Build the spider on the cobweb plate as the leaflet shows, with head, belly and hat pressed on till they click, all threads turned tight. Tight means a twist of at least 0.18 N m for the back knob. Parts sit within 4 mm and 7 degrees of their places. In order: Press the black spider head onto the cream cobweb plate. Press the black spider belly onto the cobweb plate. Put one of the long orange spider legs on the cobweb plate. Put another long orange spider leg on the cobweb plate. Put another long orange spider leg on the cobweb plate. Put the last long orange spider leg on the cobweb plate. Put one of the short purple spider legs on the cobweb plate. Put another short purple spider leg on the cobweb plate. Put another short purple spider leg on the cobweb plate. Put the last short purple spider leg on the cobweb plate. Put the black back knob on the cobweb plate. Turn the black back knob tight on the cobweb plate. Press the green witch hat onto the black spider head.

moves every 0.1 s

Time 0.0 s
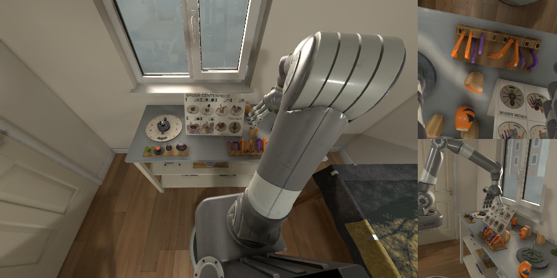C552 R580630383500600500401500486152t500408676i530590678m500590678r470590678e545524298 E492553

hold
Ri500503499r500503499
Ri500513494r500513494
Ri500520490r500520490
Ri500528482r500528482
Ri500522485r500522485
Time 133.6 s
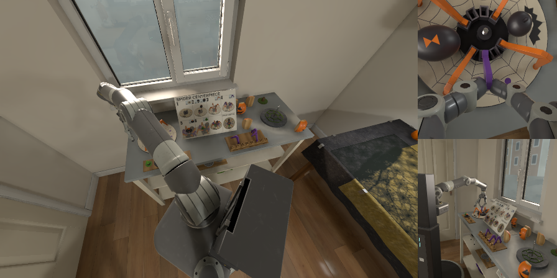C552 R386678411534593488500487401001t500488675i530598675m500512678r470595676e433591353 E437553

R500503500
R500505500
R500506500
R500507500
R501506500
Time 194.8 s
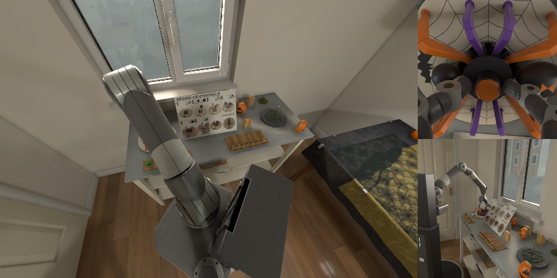C552 R406683411500600500463500593039t500468676i530625656m500530678r470625656e446556341 E437553

R500500500500449500500
R500500499500448500500
R500500500500448500500
R500500500500451500500
R499500499500460500500
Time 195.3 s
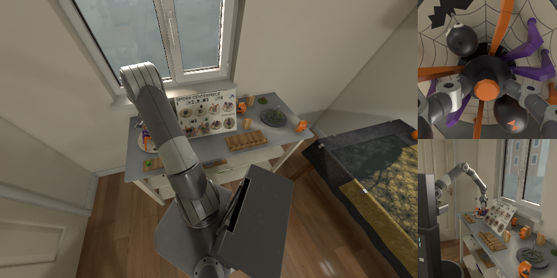C552 R406683411500600500402500519039t500468676i530625656m500530678r470625656e454556346 E437553

R500500499500471500500
R500500500500485500500
hold
hold
hold
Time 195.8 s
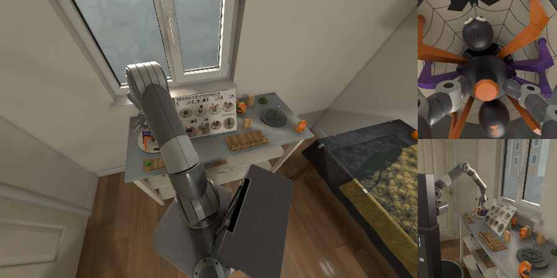C552 R406683411500600500400500491039t500468676i530625656m500530678r470625656e456556348 E437553

Rt500508500m500491500
Rt500503499i500499501m500495499r500499501
Rt500511497i500496503m500483495r500495505
Rt500501500i500499500m500495500r500500501
Rt500502500m500498500
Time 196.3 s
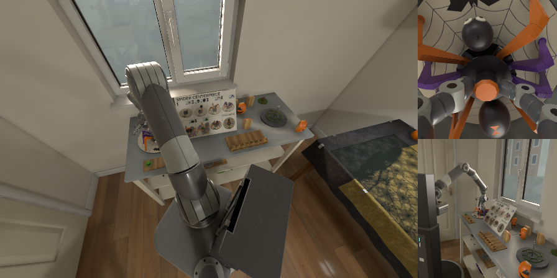C552 R406683411500600500400500491027t500472675i530622659m500523677r470623659e456556348 E437553

Rt500511497i500498502m500484495r500499501
Rt500521492i500495504m500471486r500494505
Rt500525490i500492506m500465482r500491507
Ri500492506m500466483r500491507
Rt500525490i500492506m500465483r500492506
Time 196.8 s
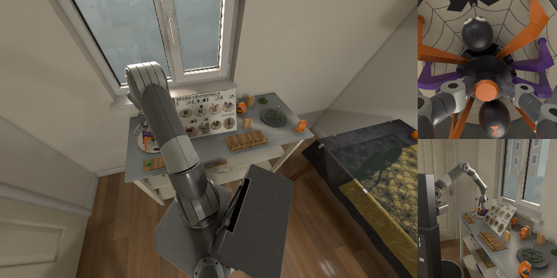C552 R406683411500600500400500491024t500474675i530616663m500521677r470616665e456556348 E437553

Ri500492505r500492505
Ri500492505r500492505
Ri500492505r500492505
Ri500511492r500514490
Ri500514490r500514490
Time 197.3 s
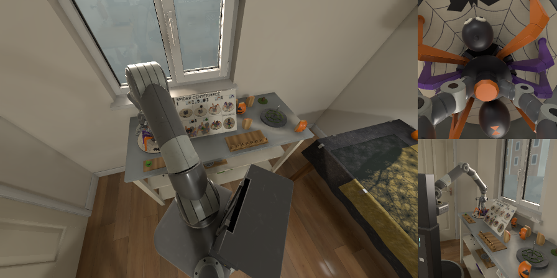C552 R406683411500600500400500491024t500474675i530607669m500521677r470608670e456556348 E437553

hold
Ri500508494r500508493
Ri500505496r500507493
Ri500504497
Ri500504497
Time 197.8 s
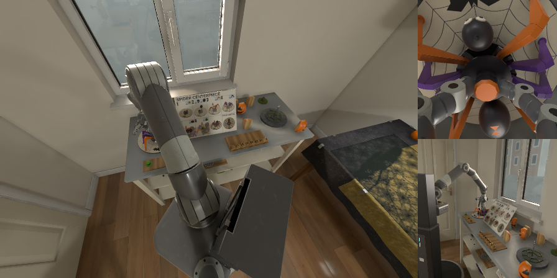C552 R406683411500600500400500491024t500474675i530623658m500521677r470624657e456556348 E437553

hold
hold
hold
R500499500500510500500
R500499500500523500500
R500499500500535499500
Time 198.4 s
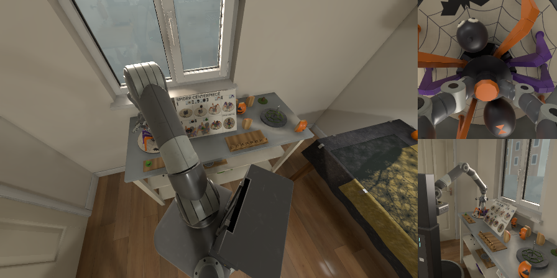C552 R406683411500600500400500509024t500474675i530626656m500521677r470626655e455556347 E437553

R501499500500545500500
R501499500500549500500
R501499500500549500500
R501499500500549500500
R501499500500549500500
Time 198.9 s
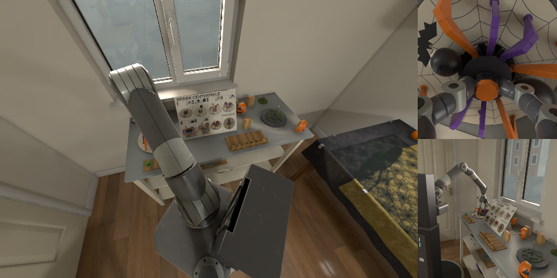C552 R406683411500600500447500585024t500474675i530626656m500522677r470626655e448556342 E437553

R501499500500548500500
R502499499500549500500
R502500499500549500500
R502500499499548499500
R502499499499548500500e488504492
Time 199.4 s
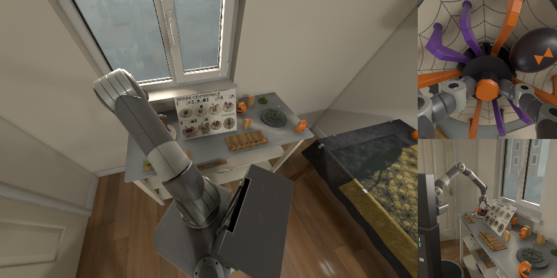C552 R407683411500600500539500592024t500474675i530626656m500522677r470626655e439558337 E437553

R502499498500549500500
R502499498500549500500
R501500498500549499500
R501500498499549500500
R501500498500548500500
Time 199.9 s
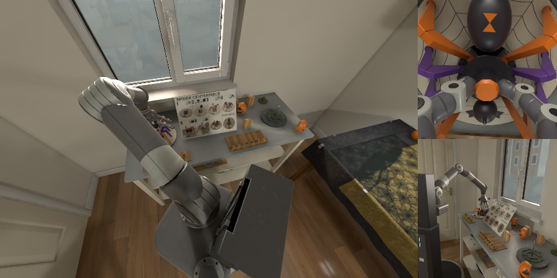C552 R407683411500600500598500521024t500474675i530626656m500522677r470626655e431561331 E437553

R501500497500548500500
R501500497500549500500
R500500498499549500500
R500500498499549500500
R500500498500549500500
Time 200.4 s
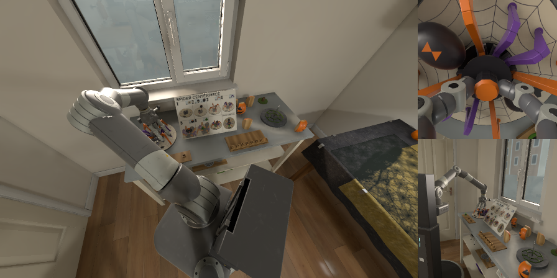C552 R407683411500600500573500432024t500474675i530626656m500521677r470626655e422567325 E437553

R500500498500548500500
R500500498500548500500e487513491
R499500498500547500500
R500500498500538500500
R500500499500527500500e485519491
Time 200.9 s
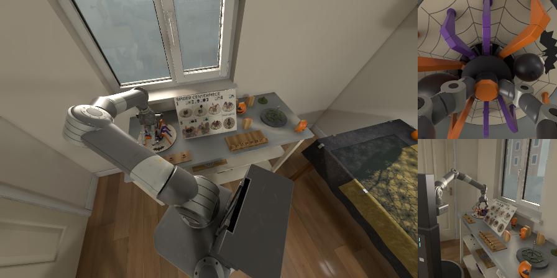C552 R407683410500600500494500400024t500474675i530626656m500521677r470626655e415575320 E437553

R499499499500514500500
R499499499500504500500
hold
hold
Rt500513496m500481493r500500501
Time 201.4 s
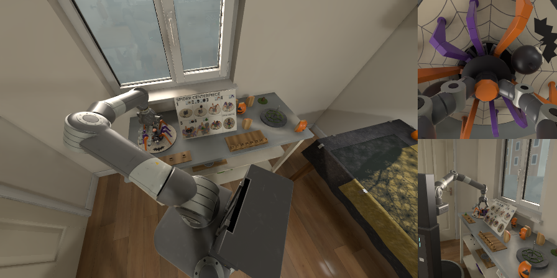C552 R407683410500600500481500402024t500474675i530626656m500521677r470626655e412579318 E437553

R500500499500498500500t500501500m500499500r500501500
R500500499500497500500t500498500m500501500r500499500
R500500499500495500500t500498500m500503500r500501498
R500500499500487500500t500497500m500503500r500501498
R500500499500477500500t500496500m500506500r500501500
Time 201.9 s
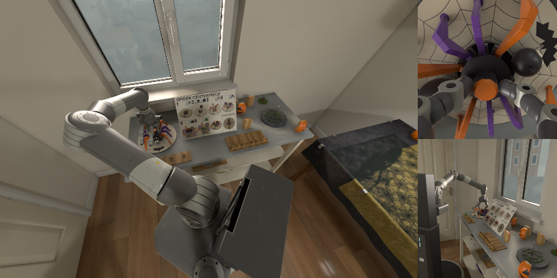C552 R407683410500600500492500400031t500470676i530626656m500524677r470625655e413577319 E437553

R500500500500465500500t500495499i500499501r500500501
R500500500500454500500t500496500r500498502
R502500500500450500500t500499500m500502500
R501499500500450500500
R501499501500451500500
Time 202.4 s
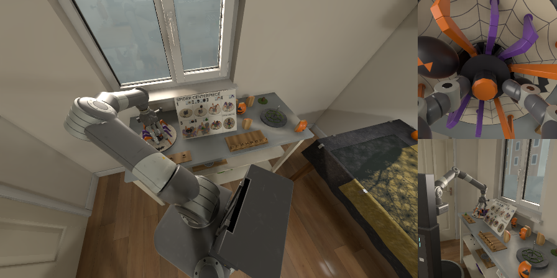C552 R407683410500600500570500428040t500466676i530625656m500530678r470624657e420569323 E437553

R500500501500450500500t500501500
R500500500500450500500m500501500
R500499500500450500500
R500499500500451500500
R500500501500451500500
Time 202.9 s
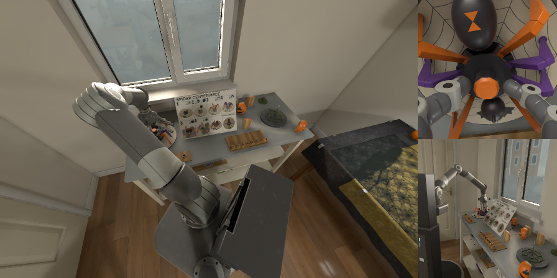C552 R407683411500600500600500509040t500467676i530625657m500530678r470625656e429562329 E437553

R500500501500450500500
R500499500500450500500
R500499500499451500500
R500500500499451500500
R500500500500450501500
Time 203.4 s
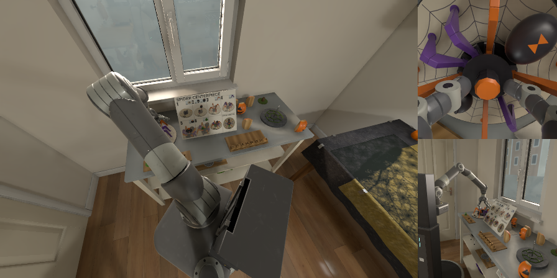C552 R407683411501600500540500592040t500467676i530625657m500531678r470625656e437558335 E437553

R500500500500450501500
R500500500500450500500
R499500500500451500500
R499500500500451500500
R500499500500452500500
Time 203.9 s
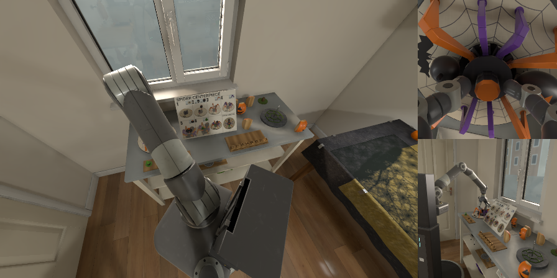C552 R406683411500600500446500584040t500467676i530625657m500531678r470625656e446556341 E437553

R500500500500461500500
R500500499500473500500
R500500499499486500500
R500500500500496500500
hold
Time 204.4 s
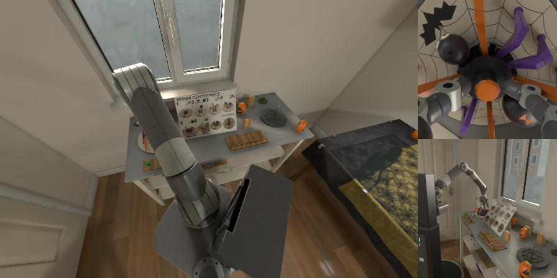C552 R406683411500600500415500552040t500467676i530625657m500531678r470625656e450556344 E437553

hold
Rt500504500m500497500
Rt500511500m500489500
Rt500506499i500498501m500491498r500498502
Rt500502500i500499500m500499500r500500501
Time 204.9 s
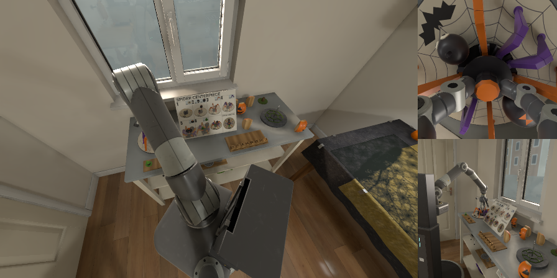C552 R406683411500600500415499553028t500473676i530624658m500524678r470624657e450556344 E437553

Rt500504499m500494498r500499501
Rt500514496i500495504m500479493r500494505
Rt500523491m500466485r500493506
Rt500525490i500492506m500464483r500492506
Rt500525490i500492506m500464483r500492506
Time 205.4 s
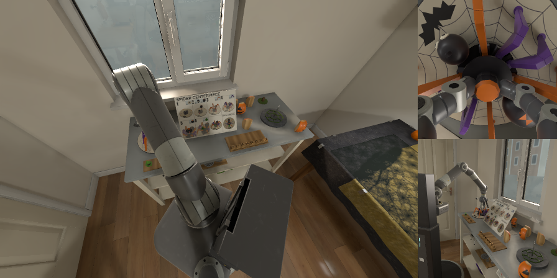C552 R406684411500600500415499553025t500475675i530617662m500523677r470617663e450556344 E437553

Ri500492506r500492506
Ri500492505r500492505
Ri500492505r500492505
Ri500492505r500492505
Ri500505497r500509494
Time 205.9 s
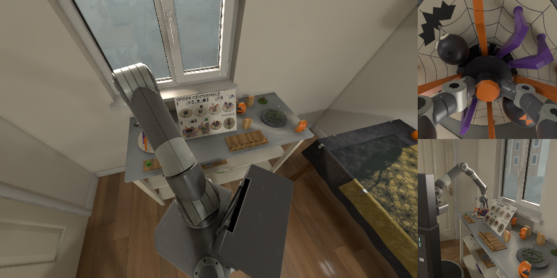C552 R406684411500600500415499553024t500475675i530606670m500523677r470605671e450556344 E437553

Ri500514491r500514490
hold
Ri500512491r500512490
Ri500508493
hold
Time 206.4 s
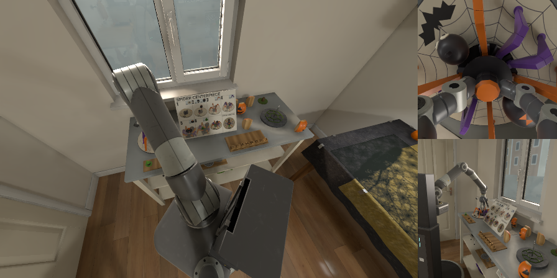C552 R406684411500600501415499553024t500475675i530624658m500523677r470624657e450556344 E437553

Rr500503498
hold
hold
hold
R500499500499511500500
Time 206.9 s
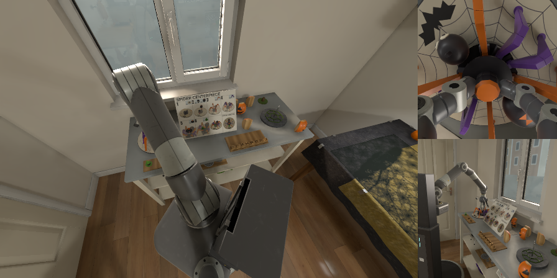C552 R406684411500600500416499555024t500475675i530626656m500523677r470626656e450556344 E437553

R500499500499524500500
R501499500500536499500
R501499500500546499500
R501499500500550500500
R501499500500551500500
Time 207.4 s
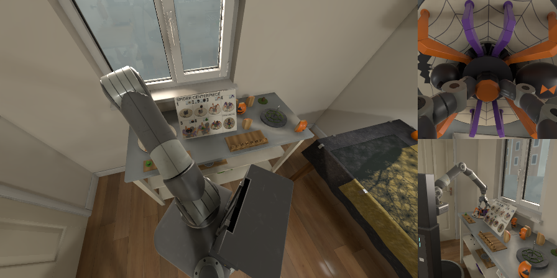C552 R406684411500600500482500598024t500475675i530626656m500523677r470626656e444557340 E437553

R501499500500551500500
R502499499500551499500
R502499499500551499500
R502499499500550500500
R502499499500550500500
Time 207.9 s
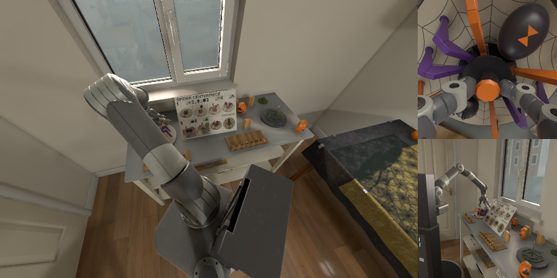C552 R407684411500600500573500569024t500475675i530626656m500523677r470626656e435559334 E437553

R502499498500551500500
R502499498500551500500
R502500498500551500500
R502500498499550500500
R501499497499550499500
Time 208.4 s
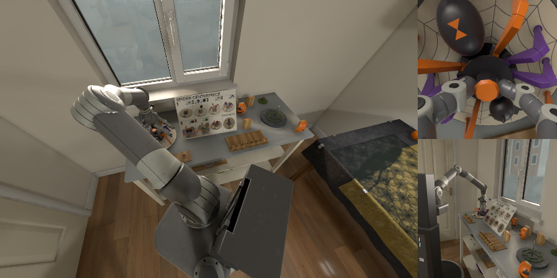C552 R407684411499600500599501486024t500475675i530626656m500522677r470626656e426564328 E437553

R501500497500551499500
R501500497500551500500
R501500497500551500500
R500500497500550500500
R500500497500550500500
